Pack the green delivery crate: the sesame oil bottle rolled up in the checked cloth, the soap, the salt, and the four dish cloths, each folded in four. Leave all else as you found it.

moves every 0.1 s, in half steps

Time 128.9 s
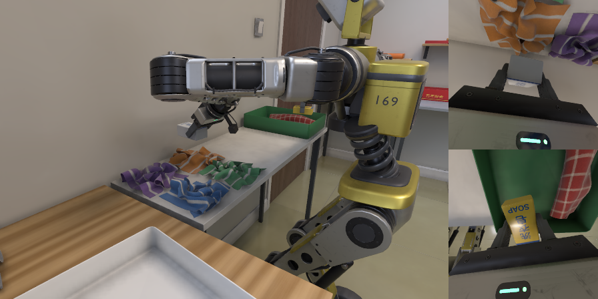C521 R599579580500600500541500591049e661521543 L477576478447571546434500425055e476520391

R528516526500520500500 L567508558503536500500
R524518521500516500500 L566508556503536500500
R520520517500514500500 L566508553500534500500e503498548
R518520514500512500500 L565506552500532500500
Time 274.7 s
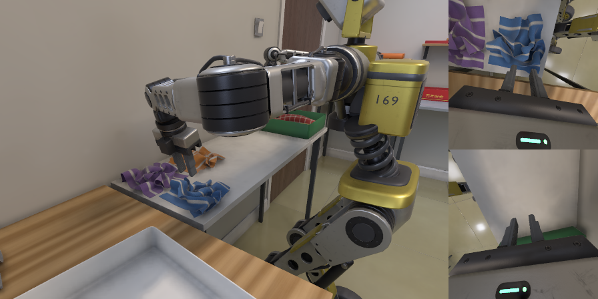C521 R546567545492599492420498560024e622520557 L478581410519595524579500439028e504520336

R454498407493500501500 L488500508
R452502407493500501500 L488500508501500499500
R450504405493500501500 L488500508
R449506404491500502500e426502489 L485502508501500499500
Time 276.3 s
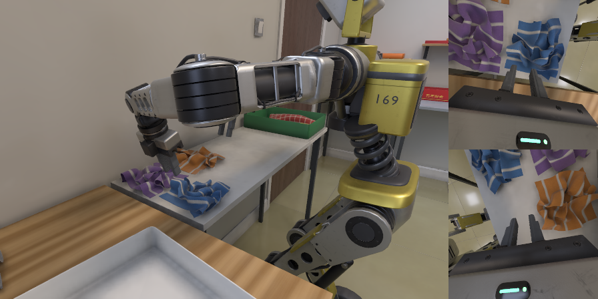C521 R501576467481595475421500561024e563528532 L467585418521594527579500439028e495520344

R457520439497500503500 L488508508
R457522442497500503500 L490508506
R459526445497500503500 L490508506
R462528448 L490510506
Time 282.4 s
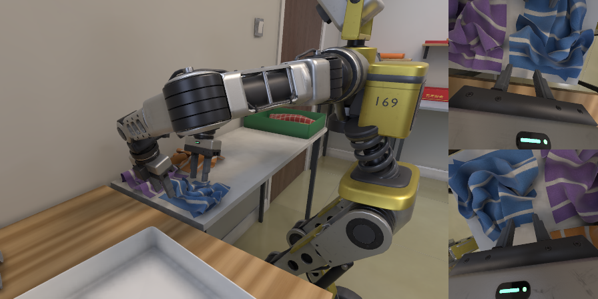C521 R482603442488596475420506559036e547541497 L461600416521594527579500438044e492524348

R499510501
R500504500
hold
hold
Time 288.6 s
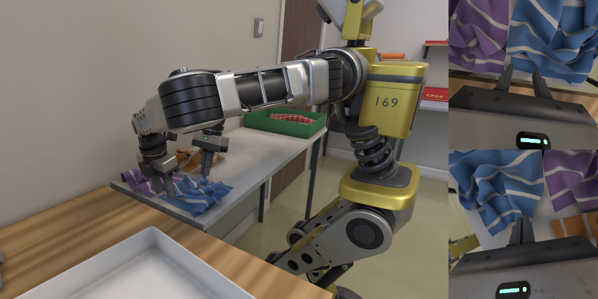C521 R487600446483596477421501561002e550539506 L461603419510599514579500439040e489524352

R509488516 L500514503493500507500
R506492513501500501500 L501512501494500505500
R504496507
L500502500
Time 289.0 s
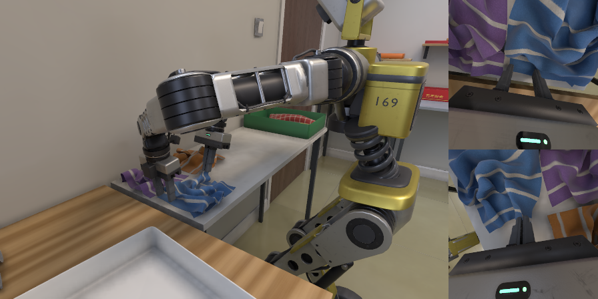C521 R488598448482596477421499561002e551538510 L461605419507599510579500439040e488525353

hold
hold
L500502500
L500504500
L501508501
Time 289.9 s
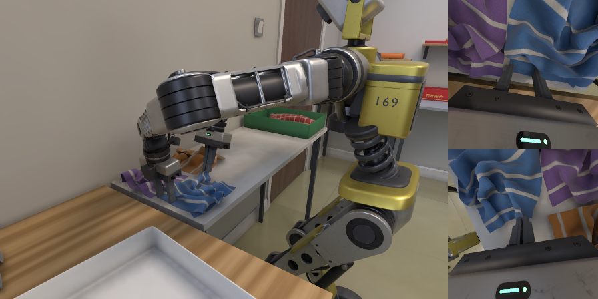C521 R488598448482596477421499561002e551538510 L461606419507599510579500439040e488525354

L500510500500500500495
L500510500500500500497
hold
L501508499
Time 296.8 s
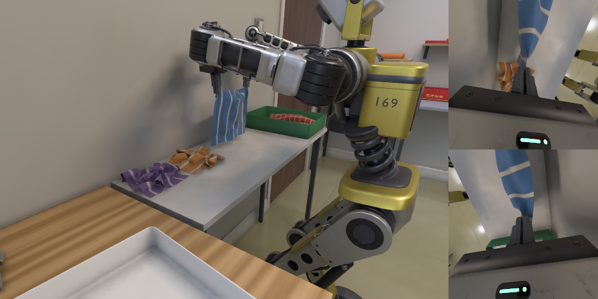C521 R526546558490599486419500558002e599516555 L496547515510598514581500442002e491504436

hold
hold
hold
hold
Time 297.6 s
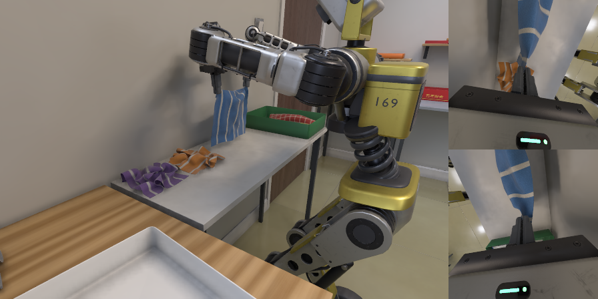C521 R526546558490599486419500558002e599516555 L496547515510598514581500442002e490504436

hold
hold
hold
hold
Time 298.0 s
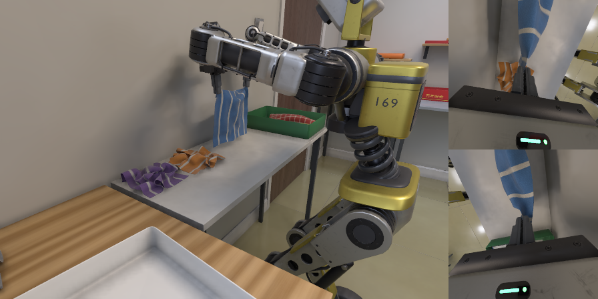C521 R526546558490599486419500558002e599516555 L496547515510598514581500442002e490504436

hold
hold
hold
hold
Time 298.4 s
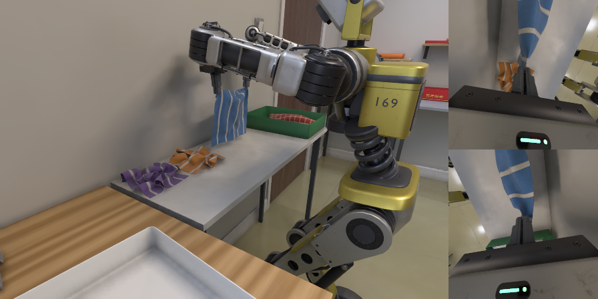C521 R526546558490599486419500558002e599516555 L496547515510598514581500442002e490504436

hold
hold
hold
hold
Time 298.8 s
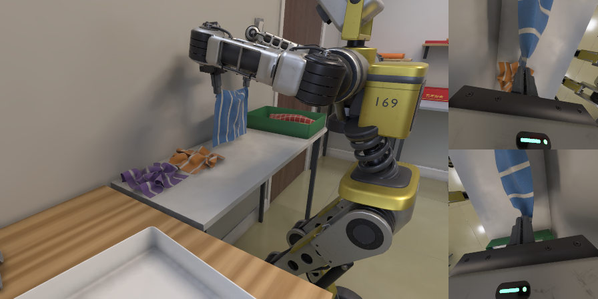C521 R526546558490599486419500558002e599516555 L496547515510598514581500442002e490504436

hold
hold
hold
hold
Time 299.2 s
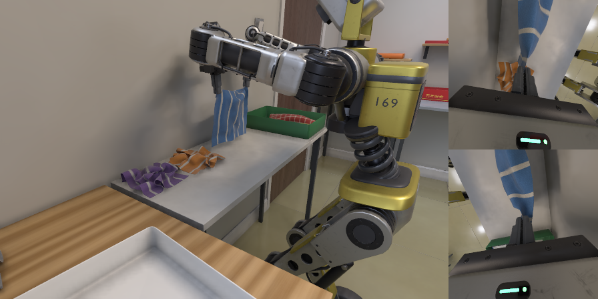C521 R526546558490599486419500558002e599516555 L496547515510598514581500442002e490504436

hold
hold
hold
hold
hold
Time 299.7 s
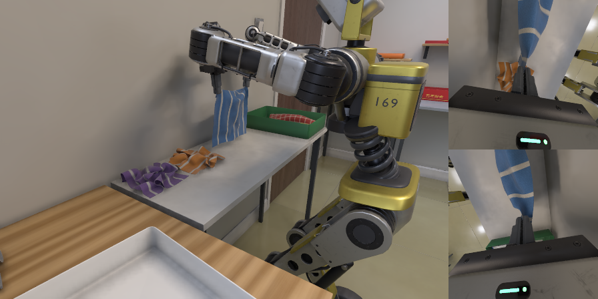C521 R526546558490599486419500558002e599516555 L496547515510598514581500442002e490504436

hold
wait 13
R501510499 L503510500
R506520498 L506520498500498500500
R516532494499498501500 L510530491
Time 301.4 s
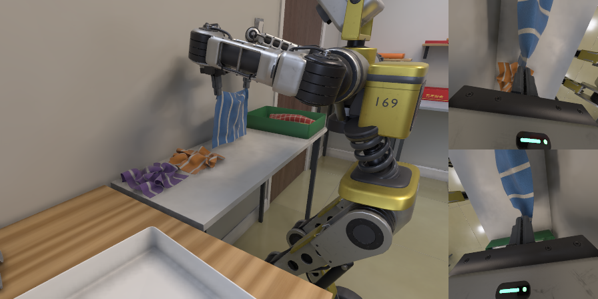C521 R526549558490599486419500558002e599517555 L496549515510599514581500442002e490505436

R522536489 L518536487
R528538483 L525538483e487508482
R529536482 L527536479
R531534481 L530534476
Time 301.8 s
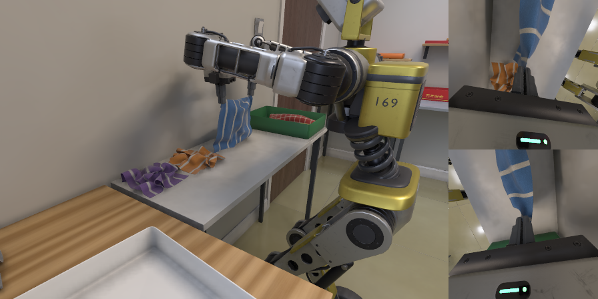C521 R532556555490598486418500557002e607522557 L501557511510598514582500442002e487507432

R531534478 L530534476
R533532476 L533534476
R533532476 L533532476
R531532478 L533530476
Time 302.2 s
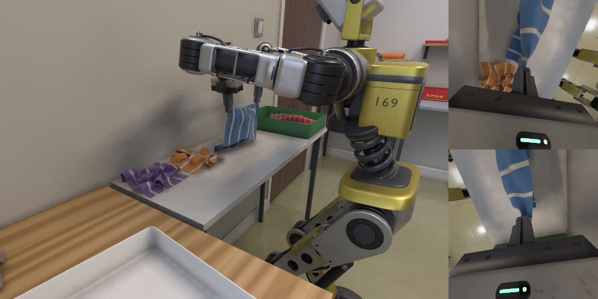C521 R539563550490598486418500557002e615525557 L508564506510598514582500442002e485510428

R531532478 L531530478
R534532478 L531532478
R534530478e538502498 L534532478
R533530476 L533532476
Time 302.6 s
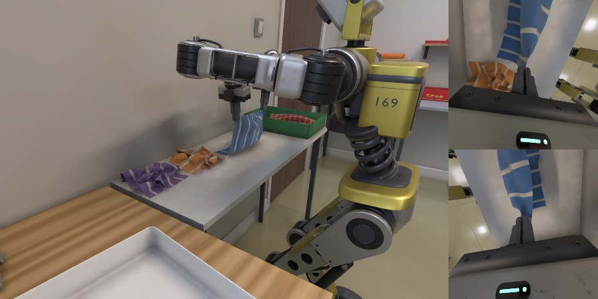C521 R546570545490598486418500557002e623527557 L515571501510598514582500442002e483512426

R533530476 L533530476
R533532476 L533532476
R534530478 L534530478
R533530476 L533530476
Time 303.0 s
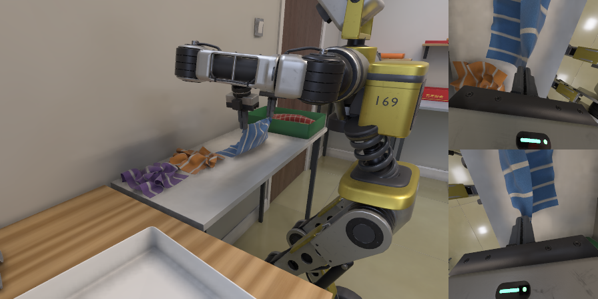C521 R553577540490598486418500557002e630528556 L522577496510598514582500442002e483515425

R533530476 L533530476
R533530476 L533530476
R534530478 L533530476
R533530476 L534530478
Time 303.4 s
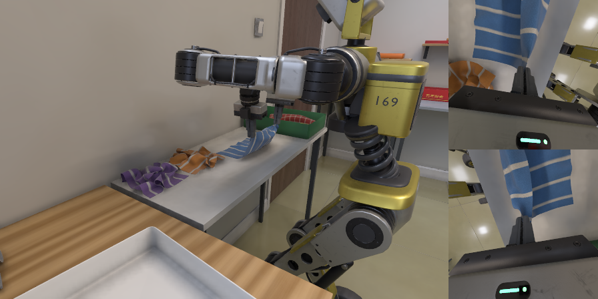C521 R559583535490598485418500557002e637529554 L528583492510598514582500442002e482517425

R533532476 L534530478
R533532476 L533532476
R531532478 L531532478
R532532479 L531532478
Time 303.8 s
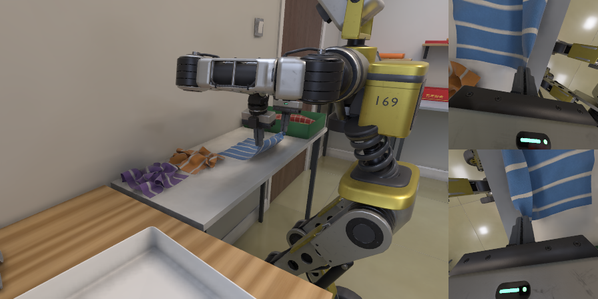C521 R566589530490598485418500557002e643529553 L535590487510598514582500442002e483521426

R531530481 L531532478
R525526483 L525526483
R518518487 L518518487e504506507
R509510492 L509508495e502496506
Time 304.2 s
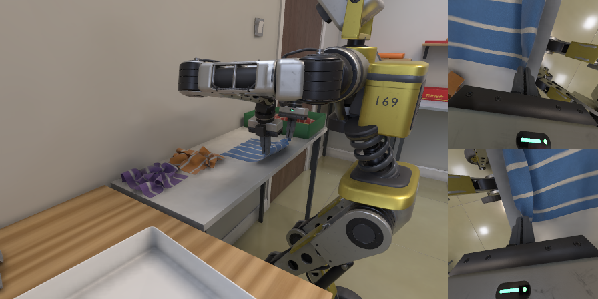C521 R572596526490598485418500557002e647529551 L541596482510598514582500442002e484524428

L503502497e501500501
hold
hold
hold
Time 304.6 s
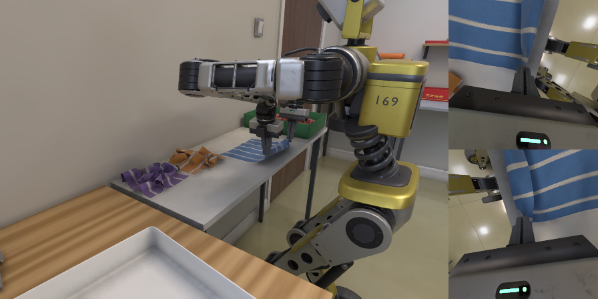C521 R572596526490598485418500557002e647528551 L542596482510598514582500442002e484524428

hold
hold
R497492503501502499500 L496492504
R493484507 L490484506500502500500
R488476511500502500500 L481476512
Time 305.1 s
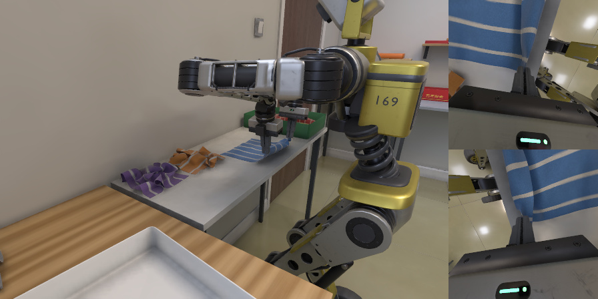C521 R572595526490599486419500558002e646528551 L541595483510598514582500442002e484523427

R482474513500502500500 L475474514501502501500
R475476517500502500500 L471476518501502501500
R470482521 L468480521500502500500
R467484524500502500500 L466484525
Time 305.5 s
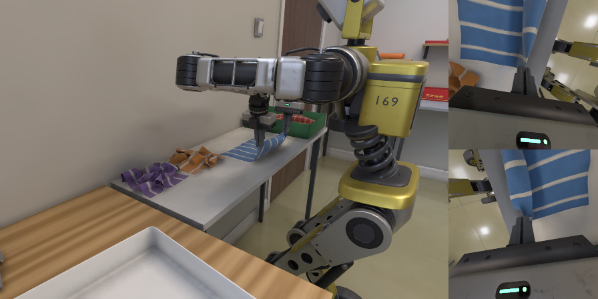C521 R567590530490599486419500559002e643529553 L535590486510598514581500441002e483520426

R466488525 L464488526500502500500
R465494523 L463494525
R465498523 L463500522
R466504525500502500500 L465504523
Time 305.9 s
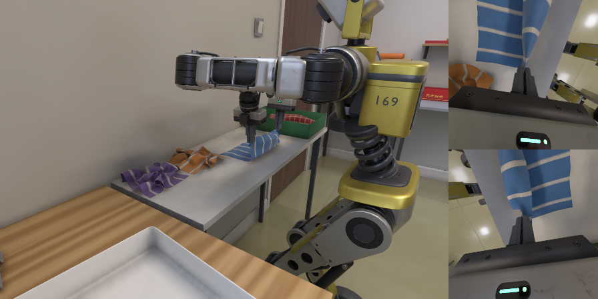C521 R559588535490599486420500560002e636530554 L527588492510598514580500440002e482520425

R467508524e470500508 L463508525
R466512522e468504507 L463512525500502500500e501504507
R466514522501502501500 L466514522
R469518522 L468516521
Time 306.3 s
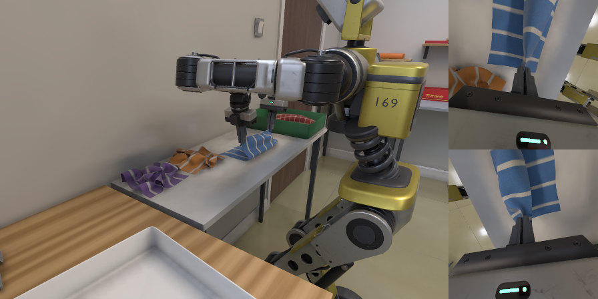C521 R552590540490598486421500561002e629532556 L519590497511598514579500439002e483521426

R472520520 L469522519
R473524518 L469524519501502501500
R475528517 L473528518
R479526513 L479526513
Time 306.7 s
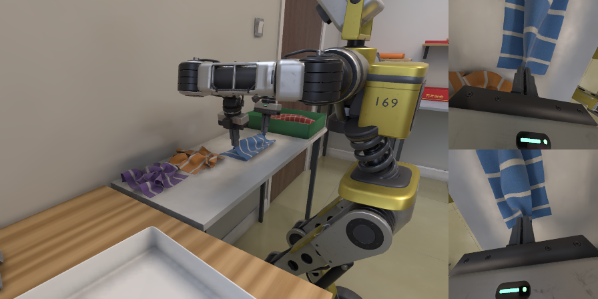C521 R546595544489598486421500561002e624534556 L513596501510598514579500438002e484524427

R487520509500502500500 L484520509
R494510505
hold
hold
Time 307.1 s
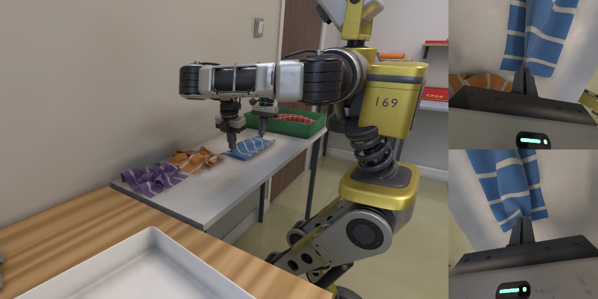C521 R544598545489598486421500562002e622536556 L511598502510598514579501438002e484526428

L500500500
hold
R500500500
R500500500503500503500 L499500501501500501500
R500502500505500506500 L497502503505498506500
R499504501508502509500 L497504503508498512500
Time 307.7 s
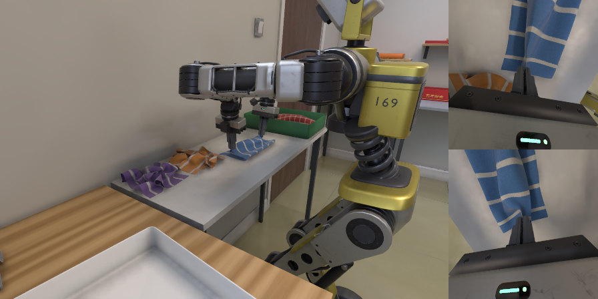C521 R544598546486598489422496562002e623536556 L511599503507598517579505439002e484526428

R497506500511502512500 L497504503509496513500
R499506499512504513500 L496504504510496515500
R500504500512504516500 L496504504512496513500
R499504501512502516500 L497504503512496513500
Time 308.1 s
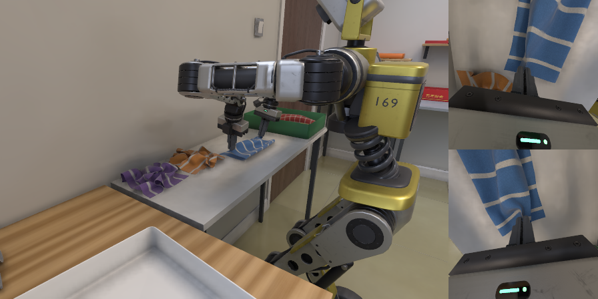C521 R544599546476597498424482563002e628536555 L510599503497597524580517442002e483525427

R499504501510502515500 L496504504510496515500
R499504499508502512500 L496502504508498512500
R499502499505502509500 L499502501507498507500
R500500500504500504500
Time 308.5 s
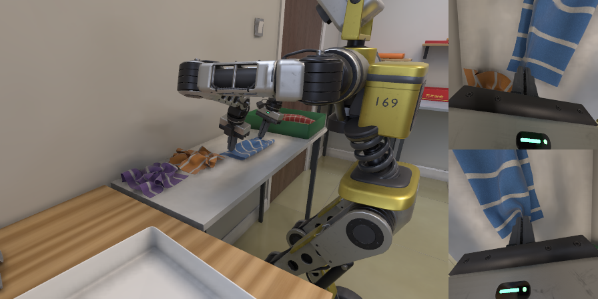C521 R544600545468595503427473563002e631536554 L509600504489595530579526445002e483524427

L500502500501500501500
L499500501
hold
R499500501500500500510 L500500500500500500510
R497500503500500500506 L499500501501500501505
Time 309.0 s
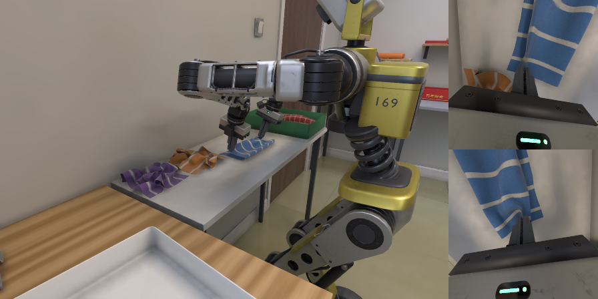C521 R544600546468595504427473562005e632536554 L509600504489595530579527445005e483524427

R494500502501502501512 L496498501503500503512
R493498504503502503500 L493498504501498504500
R493496504501500504512 L491496505501498504512
R493496507501500504500 L493494507
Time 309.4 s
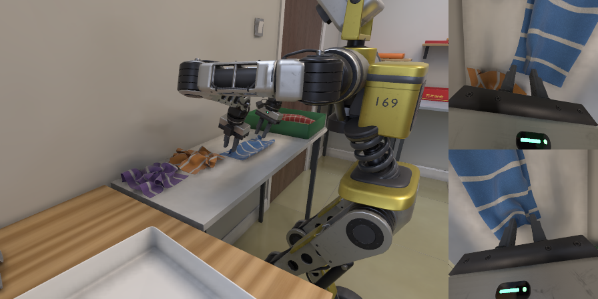C521 R542600546466594505428471562029e631536554 L508600505486594531579529446029e484524427

R491494508501500501511 L493492507501500501511
R491490508 L493488507
R493482507500500500505 L493484507500500500505
R496476504499500499500 L494478502
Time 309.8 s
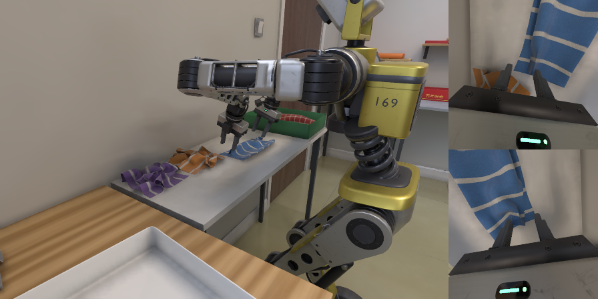C521 R541598548466594505428470562045e630536555 L506598506485594532579530446045e484523427

R499470501497500497500 L497470500497502497500
R501460499495498491500 L501460499495502491500
R504454496491498487500 L504452499491502487500
R504456496489498488500 L506456495490502485500
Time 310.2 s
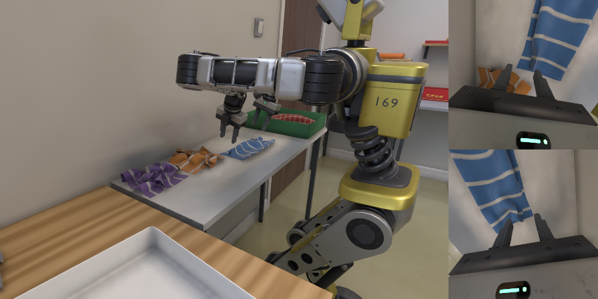C521 R541589548471596501426477563045e628533556 L506589506491596528579524444045e483519426

R504464496491498490500 L504464496492502488500e501480501
R504480496 L503480497495502494500
R501492499497498497500
R500500500
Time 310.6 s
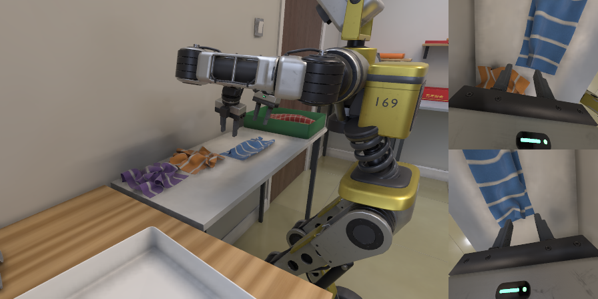C521 R542584547476597497424483563045e627532556 L507584505497597524580517442045e483516426

R499500501500500500500
hold
hold
R504510499500500494500 L507510496495500497500
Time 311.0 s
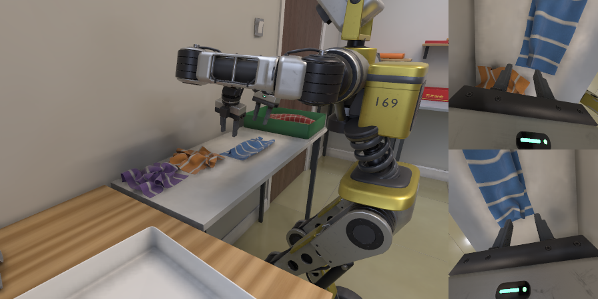C521 R542584547476597497424484563045e627532556 L507584505497597524580517442045e483516426

R509520498499498487497 L512522492488502495497
R513532497498498480500e474504501 L515532487483502493500
R514538495498498477497e472504501 L516536485479502492497
R513538497498498480500 L515538487481502493500
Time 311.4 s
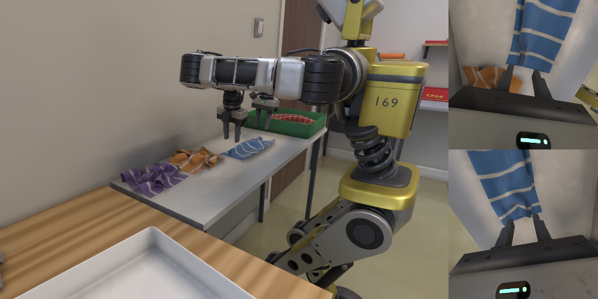C521 R544591546490599495421495562039e622533556 L510591502502599511580505440039e485519430

R511536498499498484500 L513538491486502494500
R509534498 L509534495492502497500
R503532497500500497500 L504530496
R503530500500500497500 L501528499499500501500
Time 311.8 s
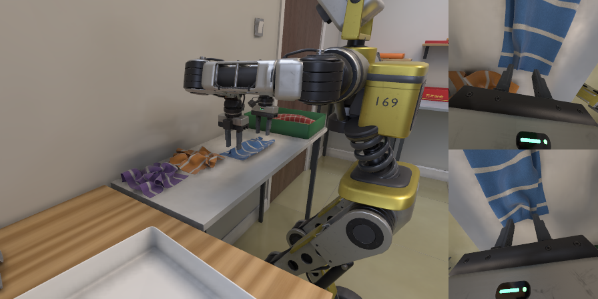C521 R546598546496600495421500561039e619535556 L512598501504600505579500438039e487523433

R501526501 L501528499
R500524500 L500526500
R501524499 L501522499499500501500
R500518500503500500500 L500516500
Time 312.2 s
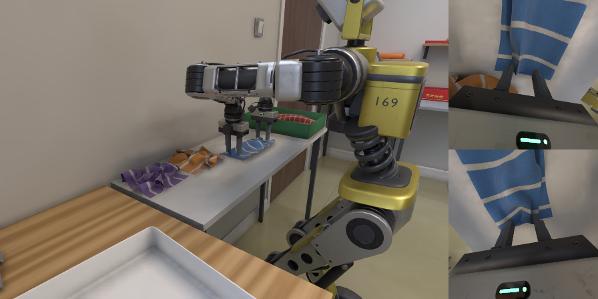C521 R546604546497600495421501561039e619537555 L512604501503600504579500439039e487526434

R500510500 L500510500
R500504500 L500506500
hold
hold
hold
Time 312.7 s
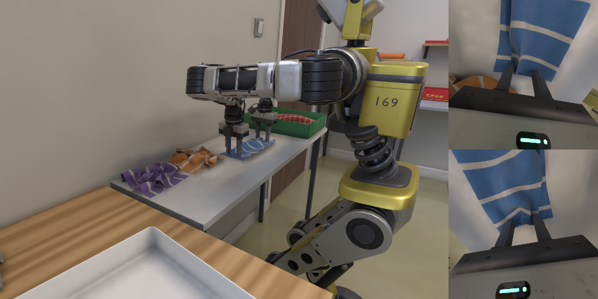C521 R546605546497600496421500561039e619538555 L512605501503600504579500439039e488527434

R500500500
R500502500 L500502500
R500506500 L500504500
R500506500 L500506500
R500506500 L500506500
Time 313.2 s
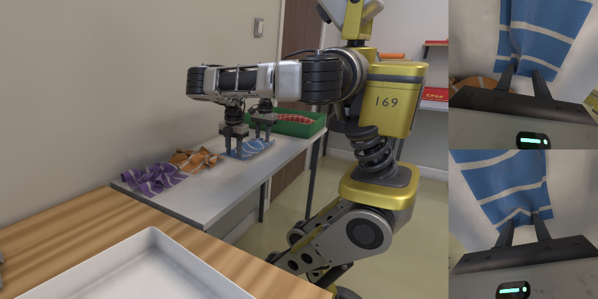C521 R546605546497600496421500561039e618538555 L512606501503600504579500439039e488528434

R499506499 L500506500
R499506499500500500504 L500506500500500500505
R499504501 L499506501
R497504503500500500505 L497506503500500500506
